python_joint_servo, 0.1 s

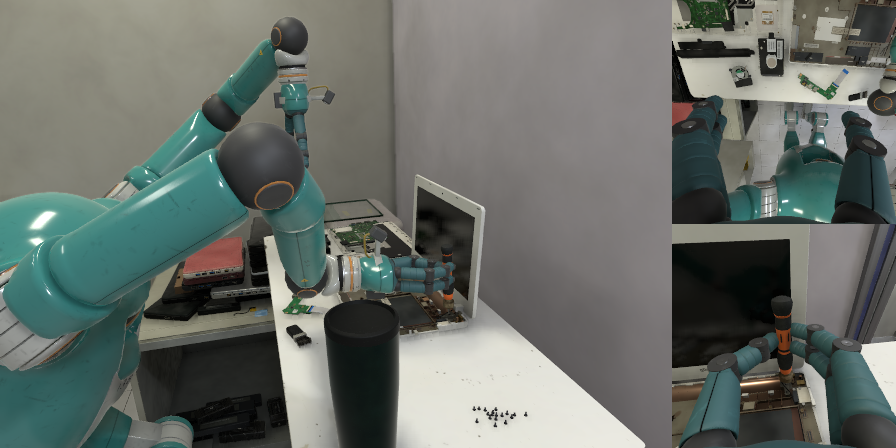R joints 159 44 -134 116 -161 85 49, 692 -102 98, 99 -10 -6, -10 -100 1, 9, tips 0 -13 145, 12 13 146, -12 13 146. L joints 165 68 -83 84 -57 115 -32, 493 178 273, 0 0 -100, 0 -100 0, 126, tips 0 75 145, 12 -74 147, -12 -74 147. Torso joints 204. Camera 392 -761 411, 17 94 -30, 98 -20 -6
right.servo_j([2.769, 0.775, -2.343, 2.030, -2.808, 1.489, 0.854])
right.gripper.move(0.009)
right.move_thumb(0.000, -0.013, 0.145)
right.move_index(0.012, 0.013, 0.146)
right.move_middle(-0.012, 0.013, 0.146)
left.servo_j([2.876, 1.188, -1.455, 1.474, -0.991, 2.014, -0.551])
left.gripper.move(0.126)
left.move_thumb(0.000, 0.075, 0.145)
left.move_index(0.012, -0.074, 0.147)
left.move_middle(-0.012, -0.074, 0.147)
torso.move(0.204)

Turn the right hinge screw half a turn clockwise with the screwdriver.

right.servo_j([2.736, 0.695, -2.279, 1.946, -2.644, 1.586, 0.827])
right.gripper.move(0.000)
right.move_thumb(0.000, 0.011, 0.133)
right.move_index(0.012, -0.006, 0.136)
right.move_middle(-0.012, -0.007, 0.137)
left.servo_j([2.874, 1.188, -1.455, 1.472, -0.992, 2.013, -0.553])
